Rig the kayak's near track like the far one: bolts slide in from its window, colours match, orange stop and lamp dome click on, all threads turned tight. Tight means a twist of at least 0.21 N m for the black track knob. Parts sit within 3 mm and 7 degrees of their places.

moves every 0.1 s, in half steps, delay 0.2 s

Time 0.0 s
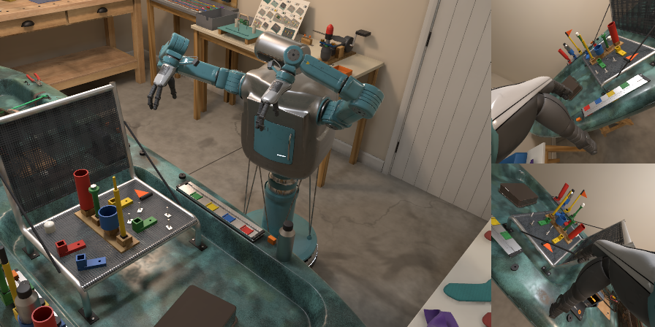C534 R436703649500600500445500417096t515488623i521606624m504606625e431693728 L532687595500600500555500583096t515512623i521394624m504394625e611664593

hold
Rm500498500
Ri498500500m500481499
Ri496500500m500456485
Ri495500500m501446462
Rm502461457
Ri498500500m502484470
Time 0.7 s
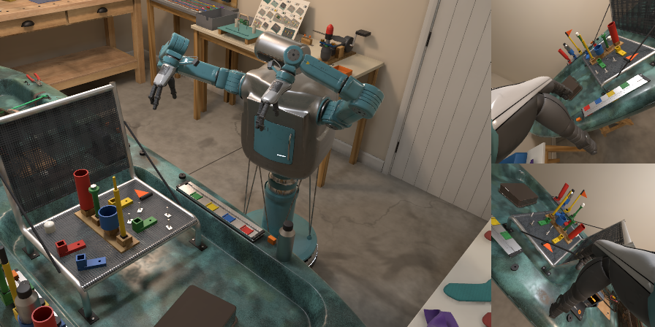C534 R436703649500600500445500417085t515488623i518605624m504571616e431693728 L532687595500600500555500583096t515512623i521394624m504394625e611664593

Rm501496488
Rm500499493
Ri500499500
Rt500506501i500494501m500500497 L503498497501504499500
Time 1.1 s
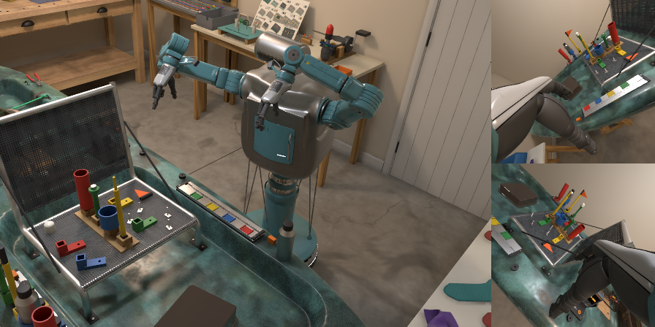C534 R436703649500600500445500417072t515488623i516605624m506544578e431693728 L532687595500600500555500583096t515512623i521394624m504394625e611664593

Rt500511501i500489501 L507496496503508497500
Rt500512501i500486498 L525502486506514497500
Rt500511499i499486492 L550516470507520496500
Rt500511493i500487484 L571530458507522493500
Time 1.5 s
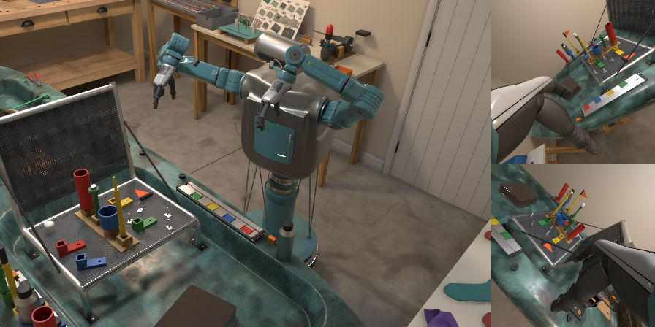C534 R436703649500600500445500417058t515496624i516595625m506544574e431693728 L534687594501600501559498581096t515512623i521394624m504394625e612665593

Rt500513485i501489486 L581540453507522493500
Rt500510484i501490491 L582544455507520493500
Rt500508489i501490497 L582548455507518493500e578554504
Rt501511495i501490499 L581550453506518494500
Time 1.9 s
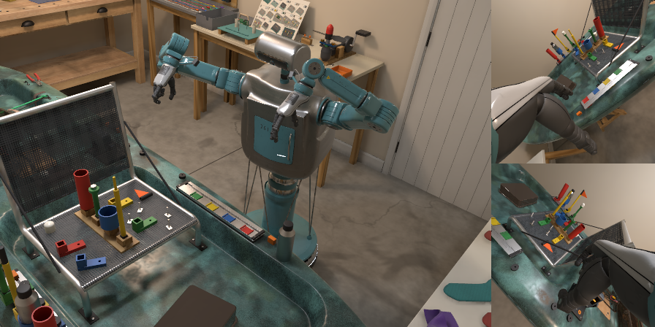C534 R436703649500600500445500417030t516514611i516576608m506544574e431693728 L551695584507600507572490569096t515512623i521394624m504394625e630679589

Rt502510498i501493500 L581552453506516494500
Rt502510499i501495500 L579554455504516493500
Rt501507500i501496500 L579554455504516493500
Rt500505500i500497500 L578556456504516493500
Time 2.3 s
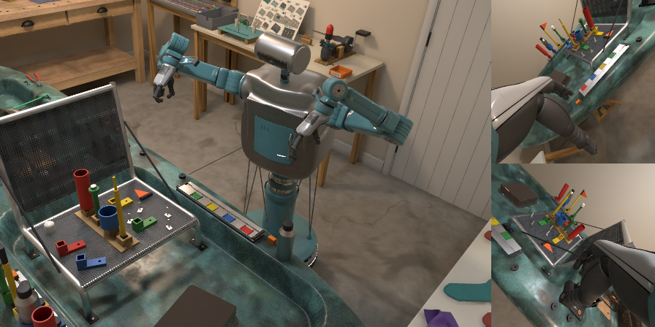C534 R436702649500600500445500417015t517525606i517566607m506544574e431693728 L567705575511599510578485560096t515512623i521394624m504394625e642688591

Rt499498499i500497499m500500499 L578558456503516492500
Rt500506496i502488495m500500497 L575560456501518493500
Rt500501500i500500501m500500501 L574562458503518494500
Ri500501501m500500501 L571566460504518493500
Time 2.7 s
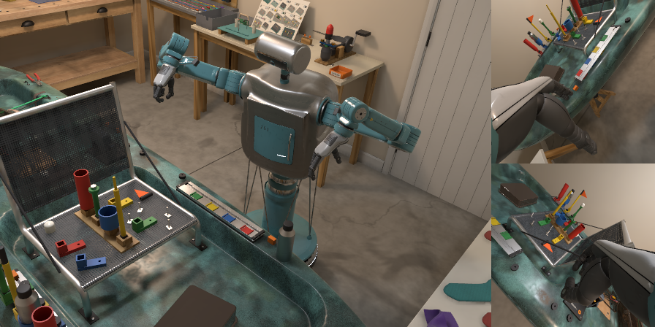C534 R436703649500600500445500417006t517530605i519559606m506544573e431693728 L586719565518598510585479548096t515512623i521394624m504394625e655700597

Ri499506502 L568572460503518492500
Rt500500501 L558576465501518490500
L548576472503518492500
L533566482501516493500
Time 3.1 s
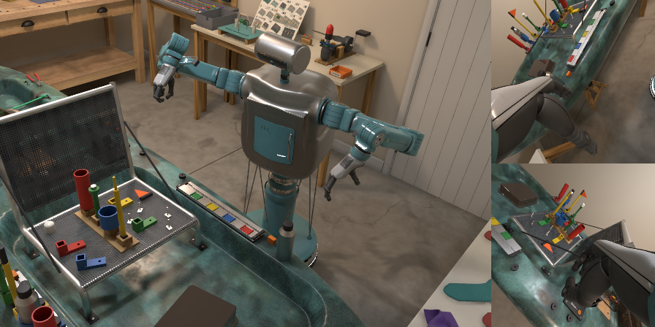C534 R436703649500600500445500417007t517531606i518562607m506544574e431693728 L600734556525596510589473536096t515512623i521394624m504394625e661706602

L517550492500512494500
L506528497
L501512499
hold
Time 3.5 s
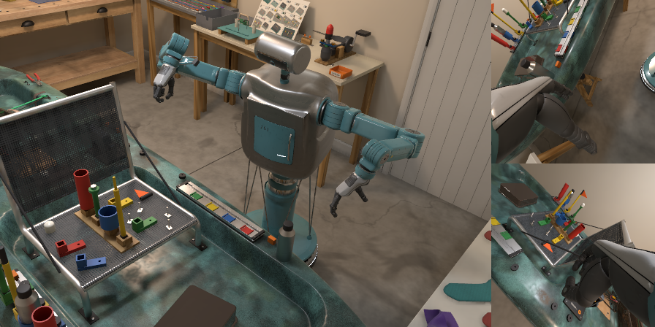C534 R436703649500600500445500417006t517532606i518563607m506544574e431693728 L605745554529595509591469528096t515512623i521394624m504394625e662707603

hold
hold
R500496500 L499496501
R501490501e500496497 L499488501e500488500
R501480501e500490494 L500478500e500478503
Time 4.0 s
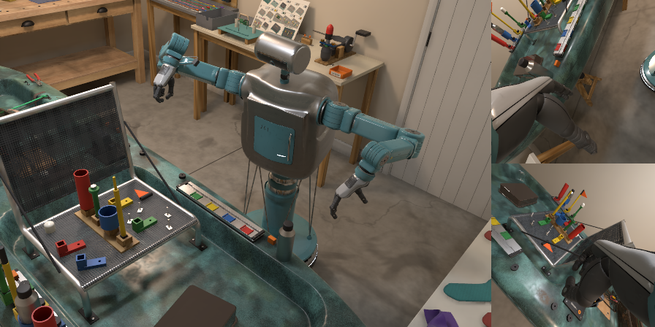C534 R436702649500600500445500417006t517532606i518563607m506544574e431693728 L605745554529595509591469528096t515512623i521394624m504394625e662708603

R500470503e501482496 L501470501e500470503
R501462501e503476494 L501464501e500466503
R501456501499500501500e504470490 L500456500e497464503
R501456501e503470492 L500456500e497468500
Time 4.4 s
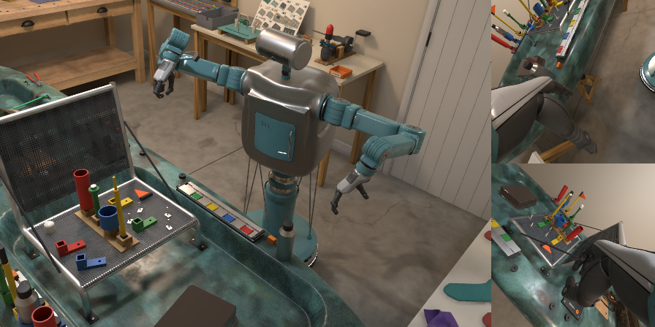C534 R436697649500600500445500417006t517532606i518563607m506544574e432691727 L606740554529595509591470528096t515512623i521394624m504394625e662704604

R500466500e503474494 L500466500e499474501
R499474499e503476497 L500474500e500476503
R500478500e503476500 L500476500e500476503
R501474501e503476500 L500474500e500476503
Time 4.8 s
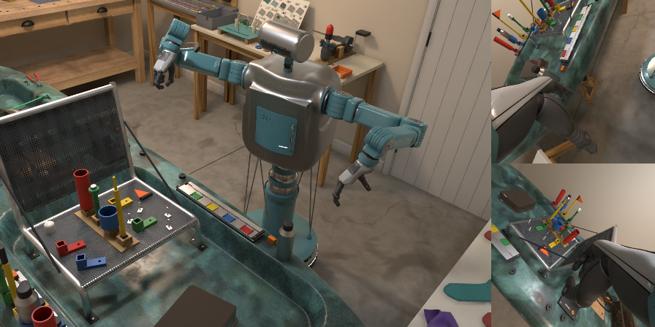C534 R436689649500600499445499417006t517532606i518563607m506544574e432685725 L606732554529595509591470528096t515512623i521394624m504394625e661697604

R500474500e503476497 L500474500e500476503
R500474500e503476497 L500472500499502501500e500476503
R500474500e501476499 L500476500e500476503
R500474500e504476499 L500474500e497474503
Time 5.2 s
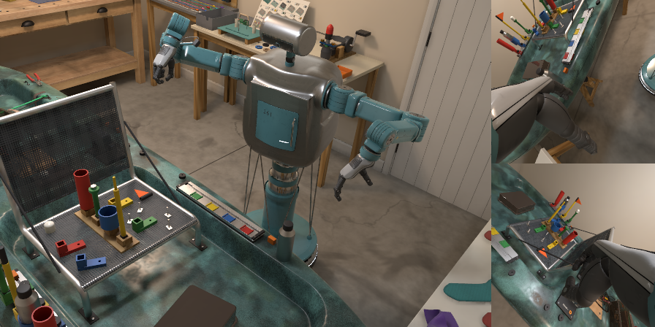C534 R436683649500600499445499417006t517532606i518563607m506544574e433680725 L606726554529595509591470528096t515512623i521394624m504394625e661691604

R500470500e504472499 L500470500e497470503
R500462500e506466497 L500462500e497466500
R500464500e506466497 L500464500e496468501
R500466500e504468499 L500464500e497468500
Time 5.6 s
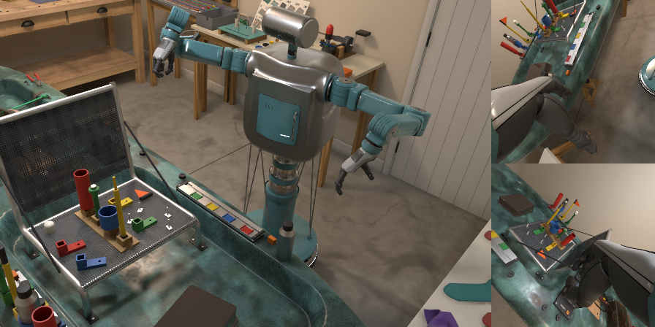C534 R437677649500600499445499417006t517532606i518563607m506544574e434675725 L606719554529595508591470527096t515512623i521394624m504394625e661686604

R500466500e504468499 L500468500e497468500
R500468500e504470499 L500470500e496472501
R499464499e506466497 L500464500e496468501
R499458499e506460497 L500458500e496460501
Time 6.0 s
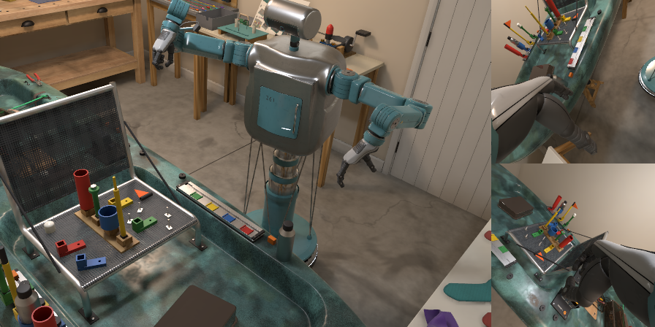C534 R437668649500600499445499417006t517532606i518563607m506544574e436666725 L606711554529595508592470527096t515512623i521394624m504394625e660677604

R500456500e506458497 L500456500e496458501
R500458500e506460500 L500456500e496458501
R500456500e506458497 L499454499e494458500
R500456500e506458497 L499456499e494458500
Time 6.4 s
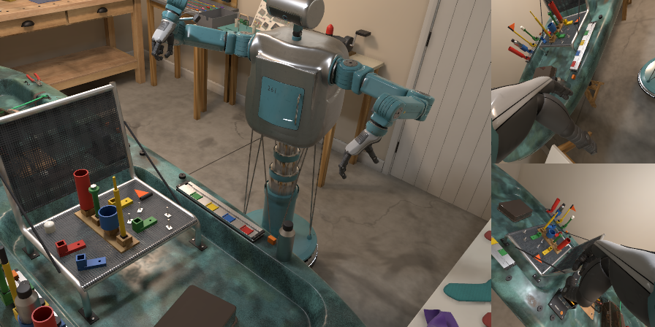C534 R436659649500600499445499417006t517532606i518563607m506544574e437657724 L606702554529595508591470527096t515512623i521394624m504394625e660668605

R499456499e506458497 L500458500e496460501
R499456499e506458494 L500456500501500499500e494460500
R500456500e506460494 L500454500e494460500
R501456499501500499500e506460494 L500456500e494462500
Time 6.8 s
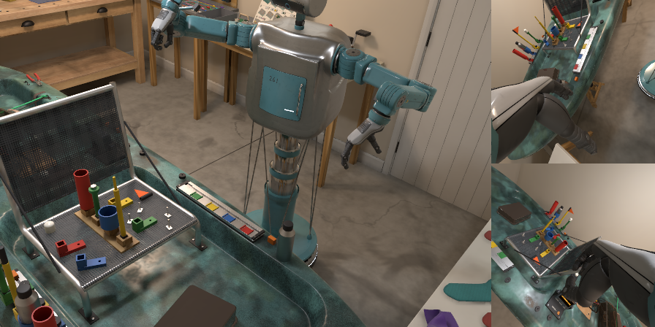C534 R436650649500600499445499417006t517532606i518563607m506544574e438650724 L605693554529595508591470527096t515512623i521394624m504394625e659662605

R500458497e504460493 L500458500e496464501
R499462499e504466496 L499462499e496464501
R500470500e503472500 L499470499e497466503
R500478500 L500478500
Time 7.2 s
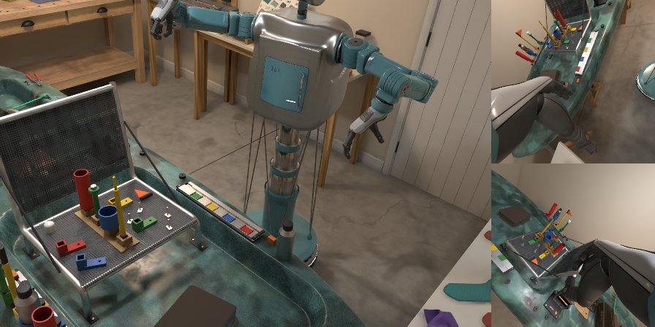C534 R436641649500600500445500417006t517532606i518563607m506544574e439642722 L605684554529595509591470527096t515512623i521394624m504394625e658653605

R499488499e501494493 L500488500e497494500
Re499504493 Le496506499
hold
hold
